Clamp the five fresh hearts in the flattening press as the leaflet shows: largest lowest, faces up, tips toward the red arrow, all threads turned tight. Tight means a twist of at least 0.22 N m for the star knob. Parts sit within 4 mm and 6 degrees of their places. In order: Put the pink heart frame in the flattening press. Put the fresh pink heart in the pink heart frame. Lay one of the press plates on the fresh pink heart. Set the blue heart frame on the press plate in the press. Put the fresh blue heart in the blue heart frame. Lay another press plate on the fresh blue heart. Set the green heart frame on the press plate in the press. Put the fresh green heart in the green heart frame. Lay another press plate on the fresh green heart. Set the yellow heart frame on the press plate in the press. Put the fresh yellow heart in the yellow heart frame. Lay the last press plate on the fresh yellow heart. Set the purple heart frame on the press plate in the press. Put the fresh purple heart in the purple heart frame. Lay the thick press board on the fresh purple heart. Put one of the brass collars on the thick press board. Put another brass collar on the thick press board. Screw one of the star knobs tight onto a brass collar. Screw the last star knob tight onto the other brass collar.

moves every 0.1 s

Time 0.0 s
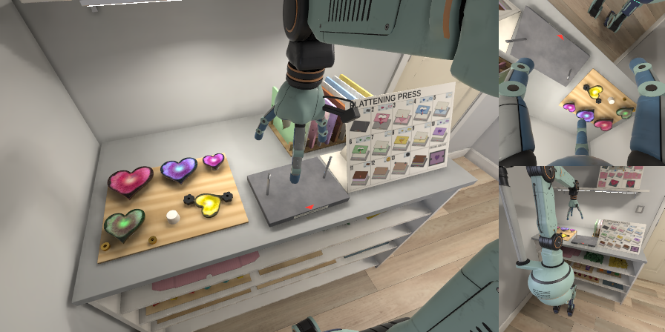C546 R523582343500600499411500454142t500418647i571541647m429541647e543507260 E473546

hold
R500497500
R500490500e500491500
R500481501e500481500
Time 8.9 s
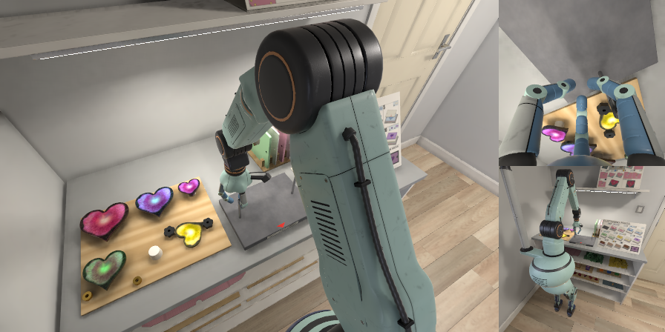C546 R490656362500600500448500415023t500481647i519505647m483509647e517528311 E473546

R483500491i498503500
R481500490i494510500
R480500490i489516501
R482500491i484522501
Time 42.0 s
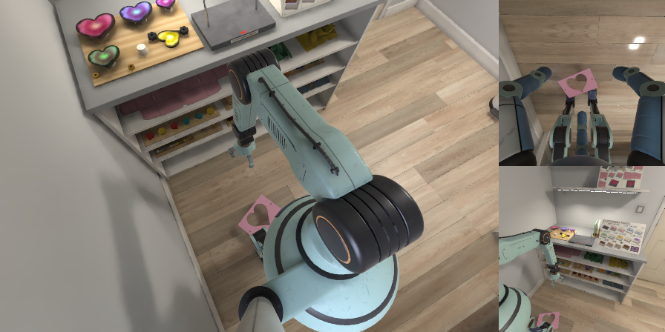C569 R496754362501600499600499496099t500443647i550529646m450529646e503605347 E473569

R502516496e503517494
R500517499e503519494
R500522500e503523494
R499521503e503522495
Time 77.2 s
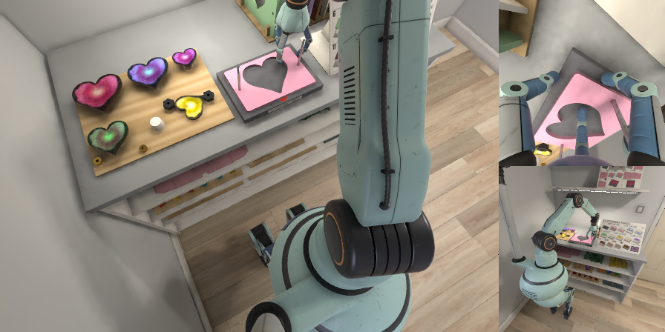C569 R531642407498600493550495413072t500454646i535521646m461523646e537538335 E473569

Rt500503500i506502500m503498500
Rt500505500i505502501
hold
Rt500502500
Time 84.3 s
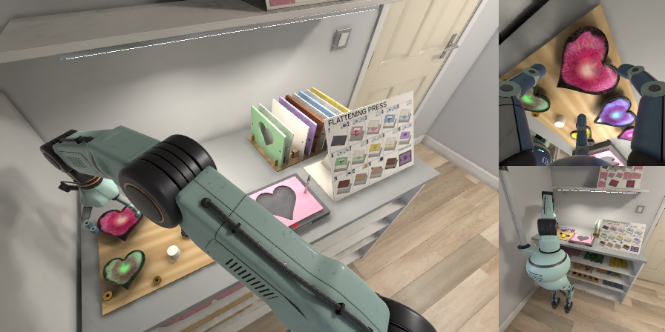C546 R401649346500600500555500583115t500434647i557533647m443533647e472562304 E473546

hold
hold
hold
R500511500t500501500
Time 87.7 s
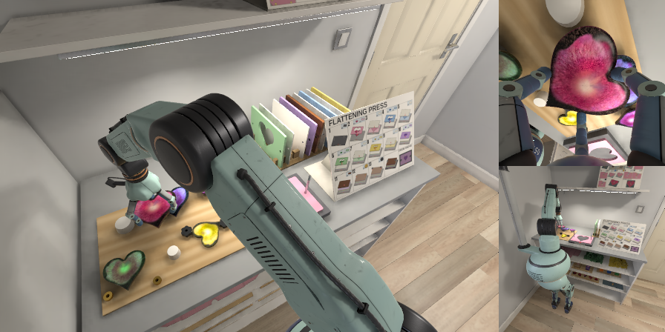C546 R431653353503600496555502584095t500443647i548527647m452527646e485548308 E473546

R558493515498499498500
R557492516499498498500
R557492517500497499500
R556491518502496500500
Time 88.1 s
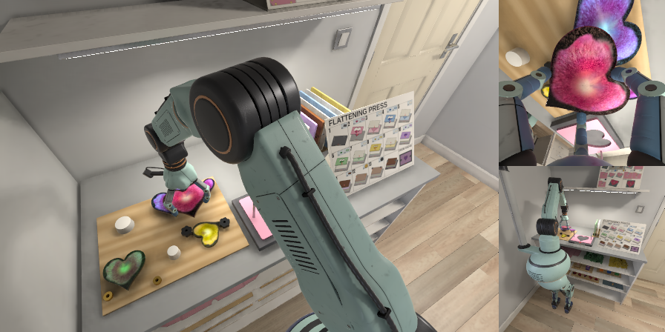C546 R453650359504600495552502585095t500443647i548527647m452527646e499537311 E473546

R556489520504495500500
R555487521505494502500
R554486522507493503500
R553486523509492504500
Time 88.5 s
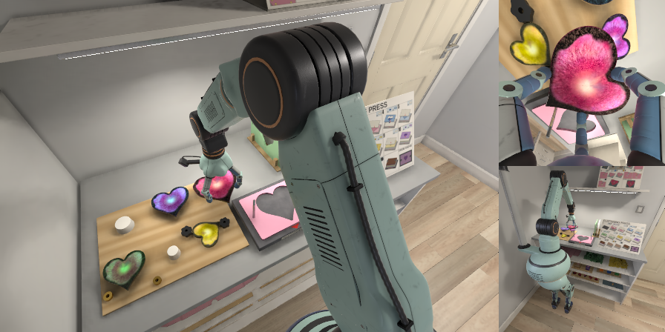C546 R480644370500600504543496590095t500443647i548527647m452527646e513528309 E473546

R554485524509491505500
R556488520508493504500
R558493514507496503500
R556502503502500501500
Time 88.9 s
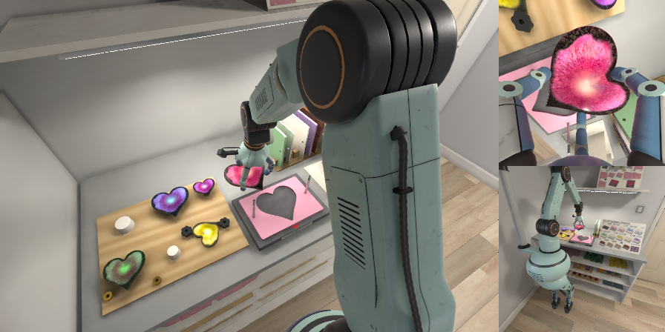C546 R504640378492599515535489593095t500443647i548527647m452527646e527521306 E473546

R553512489496506499500
R548520478492511496500
R543525472489513495500
R531527476490511495500i490496500m510497500
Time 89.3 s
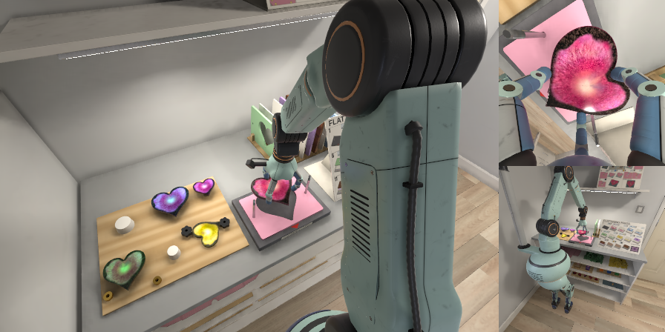C546 R525649368498600503549499587095t500443647i548527647m452527646e534521308 E473546

R517528487494507497500
R506521495
R502509498
R500501499500500499500
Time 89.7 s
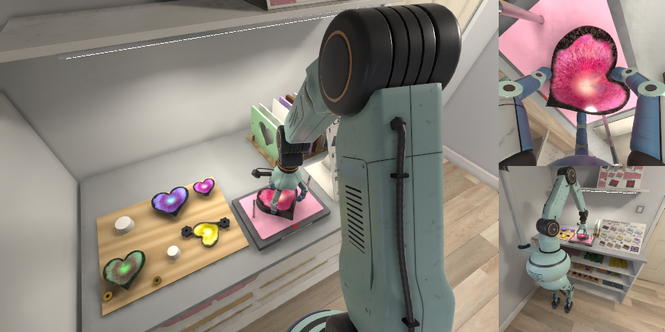C546 R528656365500600499552501585095t500443647i548527647m452527647e534525313 E473546

hold
hold
R500507501
R499514501
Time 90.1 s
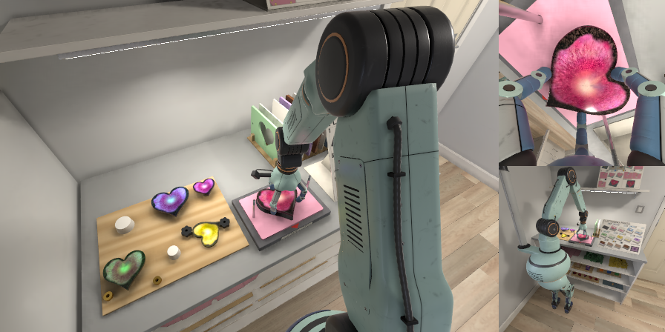C546 R528658365500600499552500585095t500443647i548527647m452527647e534525314 E473546

R499514501
R500509501
R500504500
hold
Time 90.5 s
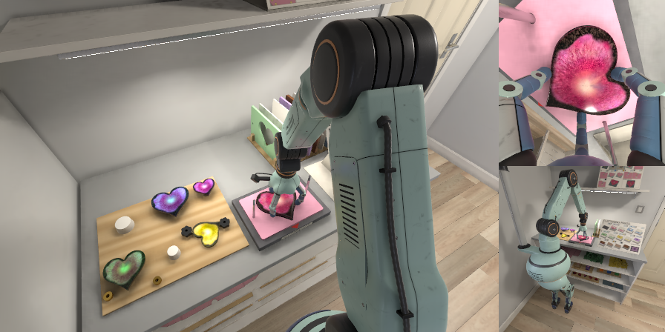C546 R527662365500600499552500585095t500443647i548527647m452527647e533528317 E473546

hold
R500500500t500503500i495498500m505498500
Rt500499500i499500500m500500501
Rt500498500i502501500m498501500
Rt500496500i504502500m496502500
Rt500494500i506503500m494504500
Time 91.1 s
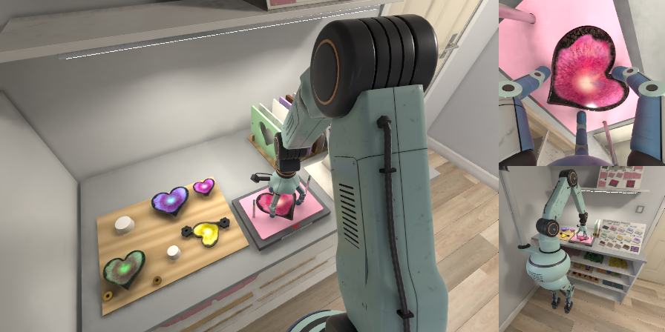C546 R527662365500600499552500585099t500441647i550528647m450528647e533528317 E473546

Rt500496500i505503500
Ri503502500m497502500
hold
Ri500501500
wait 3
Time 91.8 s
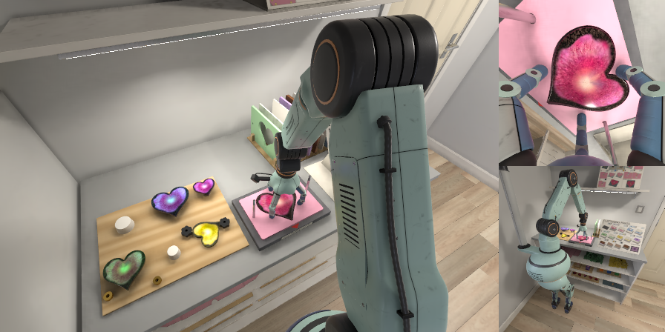C546 R527662365500600499552500585109t500437647i554531647m445531647e533528317 E473546

R500488502t500506500i495497500m505498500
R500475505t500512500i490494500m510495500
R499464516m510495500
R498458527501499500500t500508500i490494500m510494500
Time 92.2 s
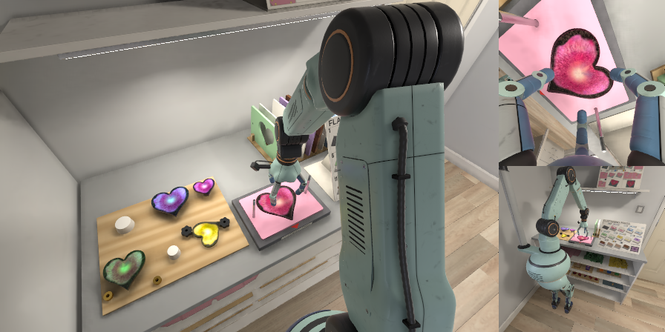C546 R527650371500600500552500585089t500448647i546526647m454527647e534524313 E473546

R498456534501499501500t500504500i490494500m510494500
R498456537501500501500t500503500i490494500m510494500
R498458540502501501500t500505500i490494500m510494500
R499461543503503501500t500511500i489494500m511494500
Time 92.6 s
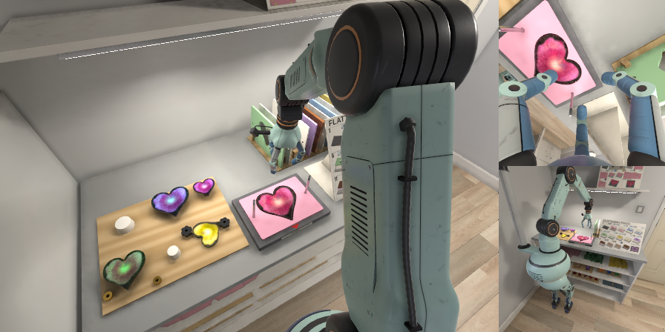C546 R526631388499600503553499585068t500453647i534520647m465520647e535523311 E473546

R501468547503506501500t500512500i489494500m511494500
R502476551504510501500t500512500i489494500m511494500
R504485555505515500500t500513500i490494500m511494500
R506493557505519500500t500513500i495497500m505497500
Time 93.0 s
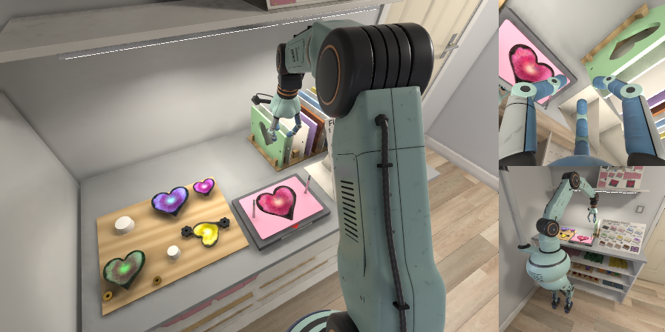C546 R527621411499600508568494574039t500469647i522513647m478513647e536530321 E473546

R510499556505520502500
R514501552504520504500t500504499i493496498m506496498
R517502538503517507500t500504500i498499500m502498500
R517502523501512508500t500504499i495497498m505497498
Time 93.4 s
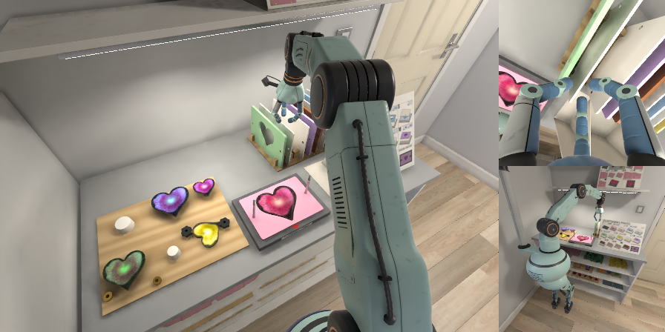C546 R534621430495599513585498553027t500476647i518510646m482510646e539546335 E473546

R511501511t500502500i501501500m499500500
R504501504
Ri502501501
Rm499501501
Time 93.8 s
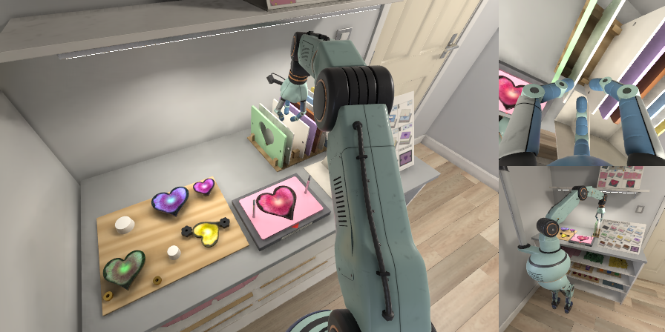C546 R535621432493599513586500550027t500478646i518511646m481510646e541549337 E473546

R499501501
R494507507501500501500
R489515514
R488519517
